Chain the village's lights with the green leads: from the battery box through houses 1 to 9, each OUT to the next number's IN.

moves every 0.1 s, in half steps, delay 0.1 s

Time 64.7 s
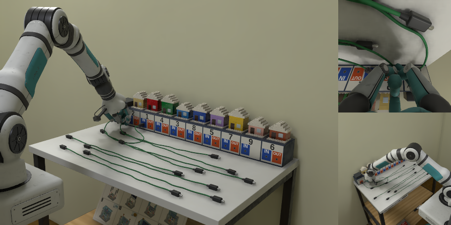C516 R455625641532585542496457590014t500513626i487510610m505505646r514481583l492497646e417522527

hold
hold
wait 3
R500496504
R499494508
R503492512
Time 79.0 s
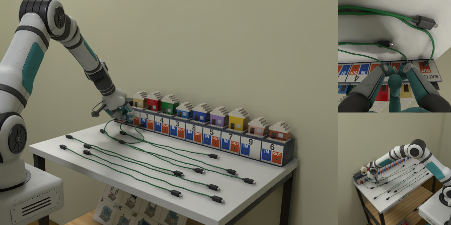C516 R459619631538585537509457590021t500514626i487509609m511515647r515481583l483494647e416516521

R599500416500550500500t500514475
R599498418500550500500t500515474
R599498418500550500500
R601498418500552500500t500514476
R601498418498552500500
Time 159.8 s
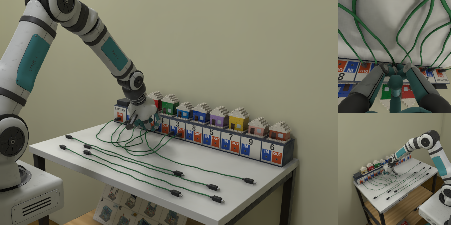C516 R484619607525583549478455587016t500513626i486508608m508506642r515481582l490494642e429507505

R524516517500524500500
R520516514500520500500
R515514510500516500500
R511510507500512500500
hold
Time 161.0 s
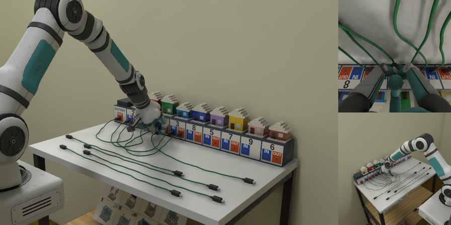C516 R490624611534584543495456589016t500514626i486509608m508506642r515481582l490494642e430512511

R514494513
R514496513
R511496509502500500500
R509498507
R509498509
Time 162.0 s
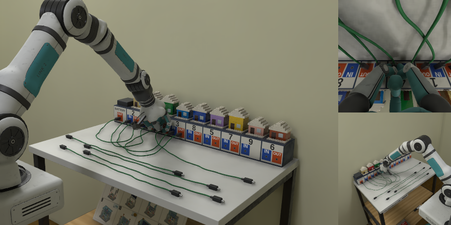C516 R495624617534584544495455589017t500514625i486508608m511503640r515481582l493491641e433516515

R507500507
R502500500
R497500494
R497500494
hold
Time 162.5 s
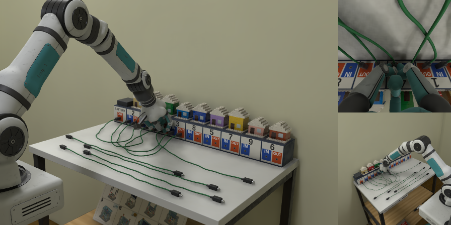C516 R495624617534583544495455589016t500513626i486509608m510504641r515481582l492492641e433516515

hold
hold
Rm505509500l490497500
Rl490498500
Rm505510499l489498499
Rm505510502l489498502
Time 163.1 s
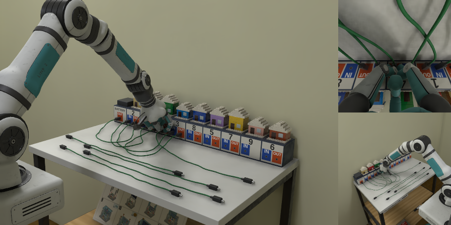C516 R495624617534583544495455589020t500514626i486509608m512509640r515481582l487491640e433516515

Rt500515474m500504504l497501504
Rm495497502l503503502
Rt500514476m492493500l505503502
Rt500514477m492492500l503502502
Rm499499503
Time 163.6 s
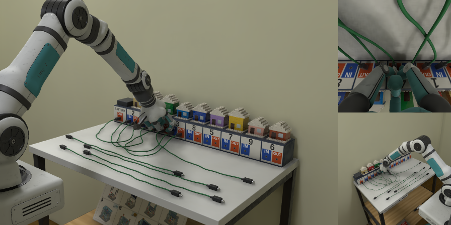C516 R495624617534583544495455589020t500514626i486509608m509512642r515481582l482493644e433516515

Rt500514475m503504504
Rm506508505l500501501
Rt500514474m503504502
R497496494m500501500
R490486483498500500500t500514476m500499499
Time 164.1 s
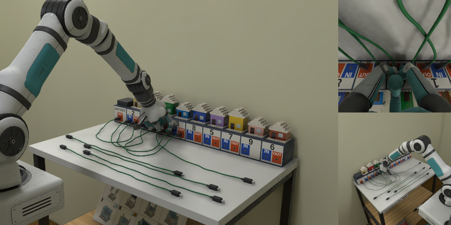C516 R495624617534583544495455589022t500514625i486509608m511516647r515481582l482494646e433515515

R484474466496504502500m499499499
R501470439498516502500
R524476415498530502500
R551488399498542502500t500514474
R568496395498550502500
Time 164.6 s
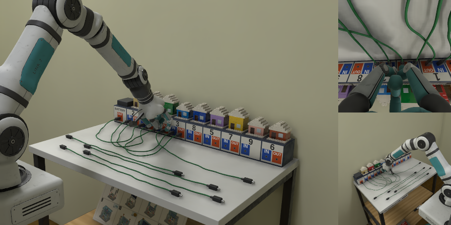C516 R496619605537584538506456590022t500514626i486509608m511515646r515481582l482494646e430509507

R576500394500552500500
R578498392500552498500t500514476
R578498392498554500500
R578498394498554500500
R578498394500554500500
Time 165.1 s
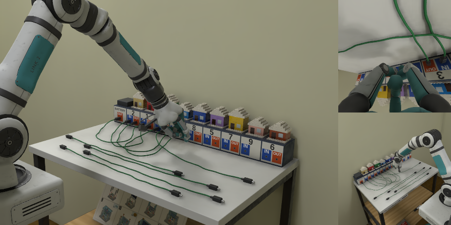C516 R517619573550585515550457575022t500514626i486509608m511515646r515481582l482494646e435506499

R578498394500554500500t500514474
R578498394500554498500
R580500394498552498500
R580500394498552500500t500514476
R578500396500552500500
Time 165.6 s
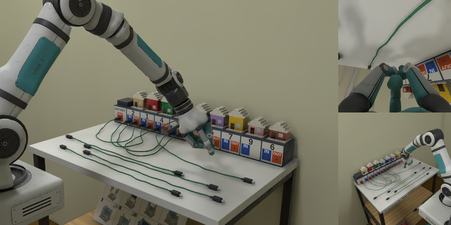C516 R539619545552585489580457543022t500514625i486508608m511515646r515481582l482494646e444509495

R571498405500548500500
R561498418498542500500
R545498440498530498500t500514474
R530498460500520498500
R514498480
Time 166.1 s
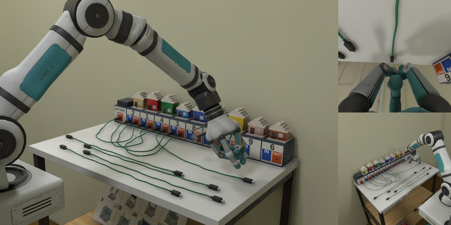C516 R554619524544585471590458512022t500514626i486509608m511515646r515481582l482494646e453513493

R503498492t500514476
hold
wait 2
Rt500514474
R500502498
R502520498
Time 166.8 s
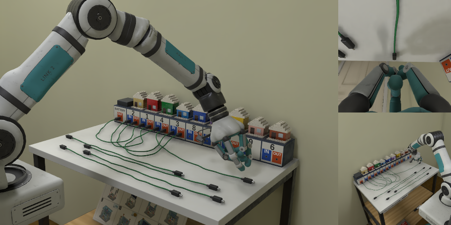C516 R556619521543585470590457509022t500514626i486509608m511515646r515481582l482494646e454514493

R505538495t500514476
R509544493
R509536491
R505520493
Rt500514474
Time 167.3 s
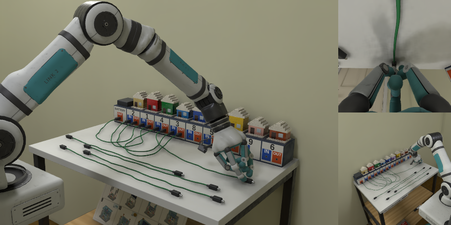C516 R558628520543585470590457509022t500514626i486509608m511515646r515481582l482494646e458518495

Rl501501500
hold
Rt500514476
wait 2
Rm490487493l516505493
Rt500514475m488483487l520506487
Rt500515474m488483486l520506486
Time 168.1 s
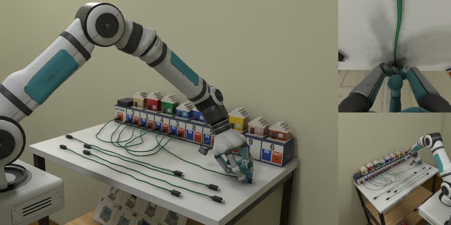C516 R558629520543585470590457509018t500513626i486509608m508510644r515481582l489496644e458518495

Rm487484485l519508485
Rt500514476m484487485l517512485
Rt500514477
hold
Rt500514476
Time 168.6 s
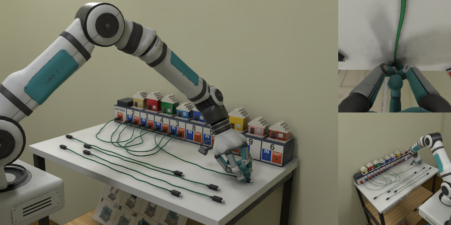C516 R558629520543585470590457509017t500514625i486508608m509507642r516481582l491494643e458518495

Rt500514475
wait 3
R500480498500494500500
R498462498500486500500
R496450504500472500500
R494452515500456500500
R492468537500446500500
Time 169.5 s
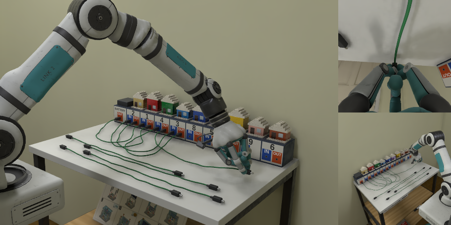C516 R558620522549585479586457527017t500514626i486509608m509507642r516481582l491494643e453512491

R491488557500440500500
R488500570500438500500
R486500572502438500500
R478498573502440500500
R468498572500442500500
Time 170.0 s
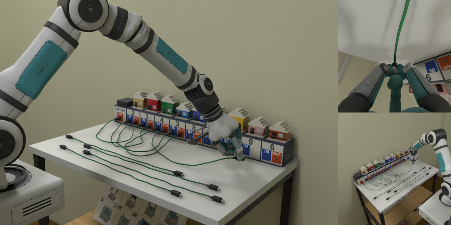C516 R554619541552585508559457568017t500514626i486509608m509507642r516481582l491494643e450509490

R456500572500446498500
R450500570502450498500
R440498571502452500500
R432498572502452500500
R430498571502454498500
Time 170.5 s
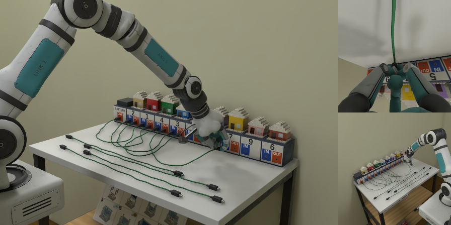C516 R540619561544584531521456587017t500514626i486508608m509507642r516481582l491494643e445508492

R433500568502458498500
R448508571502464500500
R466518568502472500500
R488524554500484500500
R502522534
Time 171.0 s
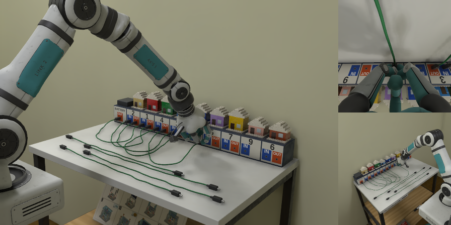C516 R528622580535583543496456590017t500514625i486508608m509507642r516481582l491494643e445510498

R506512513502498502500
hold
hold
R500498498
hold
hold
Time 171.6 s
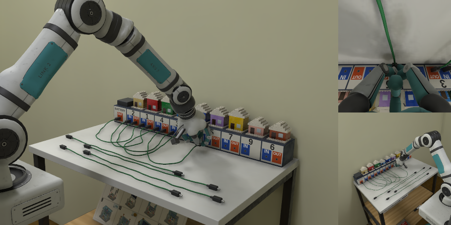C516 R529624582533583544495455589017t500514626i486509608m509507642r516481582l491494643e446512499

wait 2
R505496505
R512494515500500498500
R512494515
R509496511
R509498509
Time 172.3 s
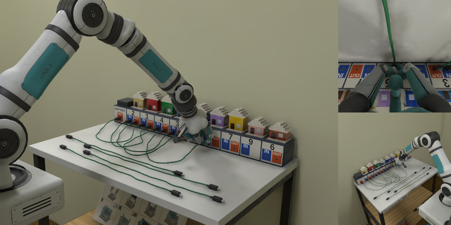C516 R531624584534583544495455589017t500514626i486509608m509507642r516481582l491494643e448514501

R509498509
R507498509
R507498511500500500500
R509500511
R509500511
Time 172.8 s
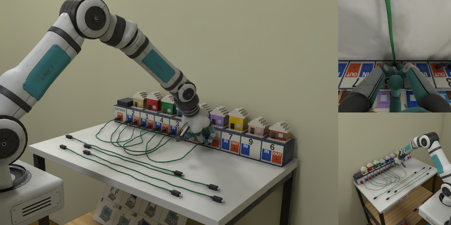C516 R533624587534584543495456589017t500514626i486509608m510505641r516481582l493492642e449516502

R509500509
hold
R502500502
R498500498
hold
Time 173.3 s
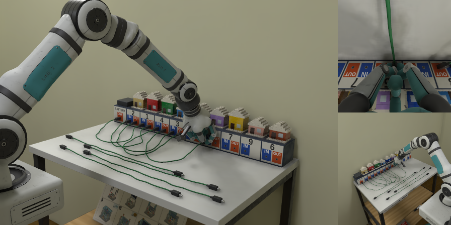C516 R533624587534584543495456589017t500514625i486508608m511503640r516481582l494490641e449516502

R500500500
hold
hold
Rt500514474m497501498l500503498
Rm505509500l490498500
Rt500514477m505510500l489499500
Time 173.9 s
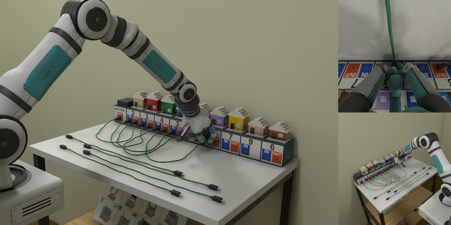C516 R533624587534584543495456589017t500514625i486508608m511504640r516481582l492491641e449516502

Rm505510499l489499499
Rt500514476m503507503l492500503
Rm498502504l499502504
Rt500514474m494497502l504504502
Rm495497502l504504502
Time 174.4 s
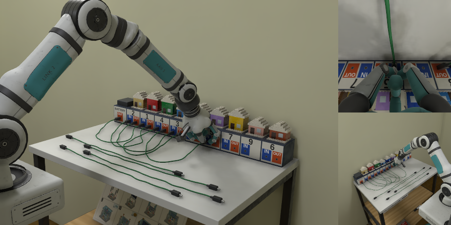C516 R533624587534583543495455589024t500514626i486509608m516516642r516481582l479490643e449516502

Rm497499503l501502502
Rt500514476
Rm500501502l500501502
hold
R498498496
R493500489498500502500t500514474
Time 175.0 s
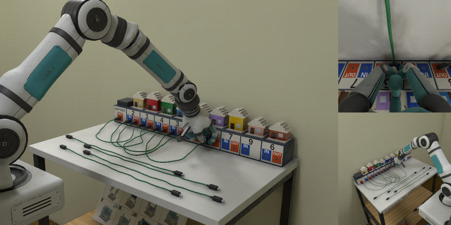C516 R533624587534583543495455589022t500514626i486509608m511515646r516481582l482494647e449516502

R488500479496500502500
R485502476496500502500
R483504478t500514476
hold
R497498494
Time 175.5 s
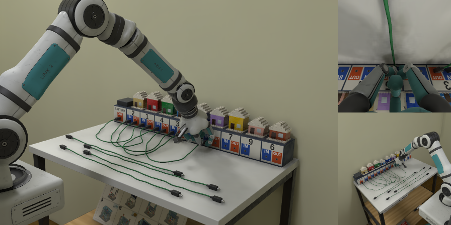C516 R530625583533585542496457590022t500514626i486508608m511515647r516481581l483495647e447513500

hold
Rt500514474
Rm493491499l510503499
Rm492490498l513504497
Rt500514477m492489496l513504496
Rm491489494l513504494
